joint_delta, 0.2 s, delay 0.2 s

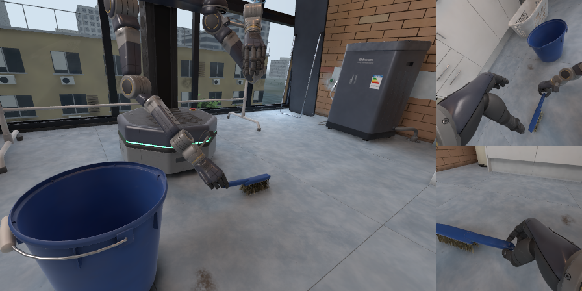R joints -12 19 -16 33 74 -11 -29, 501 26 83, 0 55 -83, 100 0 0, 6, tips 15 32 123, 16 63 124, 7 44 63, -10 42 56, -22 41 51. L joints 43 49 -55 117 49 -97 10, 449 129 506, 0 0 -100, -83 55 0, 96, tips 15 12 123, 21 -106 124, 4 -106 125, -13 -107 122, -28 -104 102. Torso joints 88. Camera 1068 -410 529, -76 53 -37, 55 83 6

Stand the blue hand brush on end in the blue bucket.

R542416534743182370803494t504533484i506468484m500500500r500500500l500500500
